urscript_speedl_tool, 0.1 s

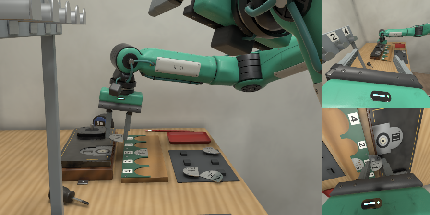R -119 280 967, -14 99 5, -99 -14 -8, 37. L 47 -6 494, -40 15 90, 87 36 33, 110. Camera 356, 0 21 98, 100 -1 0

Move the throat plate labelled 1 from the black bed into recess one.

speedl(in_tool([-0.157, -0.168, 0.032, 0.11, 0.05, -0.01]), a=5) # right
rq_move(190) # right
speedl(in_tool([0.000, 0.000, 0.001, 0.00, 0.00, 0.00]), a=5) # left
rq_move(0) # left
